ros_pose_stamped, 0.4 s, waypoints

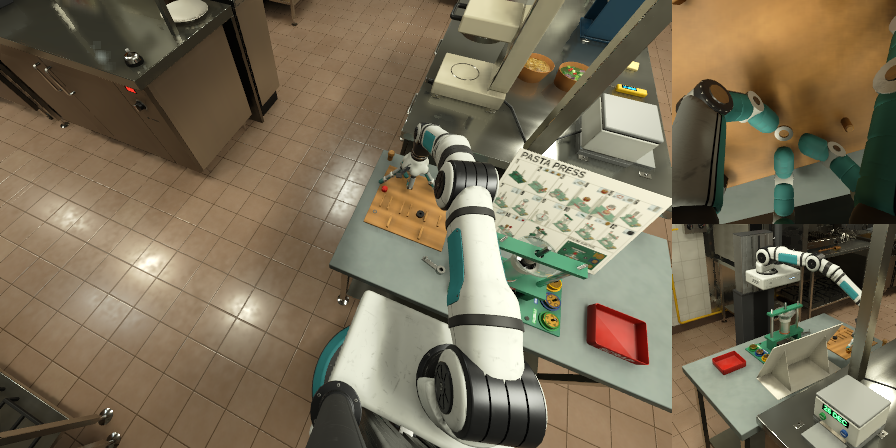R 740 217 7, 0 0 -100, 98 21 0, 25, tips 0 -21 132, 112 -36 130, 13 16 132, -12 17 132, -112 -37 130. Base. Camera 3 215 889, 43 19 -88, 41 -91 0
pose: {position: {x: 0.7400, y: 0.2170, z: 0.0067}, orientation: {x: -0.629, y: -0.778, z: 0.000, w: 0.001}}
gripper: {position: 0.0254}
thumb: {thumb_x: 0.0000, thumb_y: -0.0208, thumb_z: 0.1320}
index: {index_x: 0.1117, index_y: -0.0359, index_z: 0.1304}
middle: {middle_x: 0.0127, middle_y: 0.0164, middle_z: 0.1319}
ring: {ring_x: -0.0121, ring_y: 0.0166, ring_z: 0.1319}
little: {little_x: -0.1122, little_y: -0.0365, little_z: 0.1298}
base: {forward: 0.0000, left: 0.0000, turn_left: 0.000}

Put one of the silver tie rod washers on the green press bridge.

pose: {position: {x: 0.7397, y: 0.2164, z: 0.0058}, orientation: {x: -0.632, y: -0.775, z: 0.003, w: -0.003}}
gripper: {position: 0.0129}
thumb: {thumb_x: 0.0000, thumb_y: -0.0135, thumb_z: 0.1326}
index: {index_x: 0.1126, index_y: -0.0364, index_z: 0.1291}
middle: {middle_x: 0.0084, middle_y: 0.0110, middle_z: 0.1326}
ring: {ring_x: -0.0081, ring_y: 0.0112, ring_z: 0.1326}
little: {little_x: -0.1121, little_y: -0.0364, little_z: 0.1300}
base: {forward: 0.0002, left: 0.0001, turn_left: -0.001}
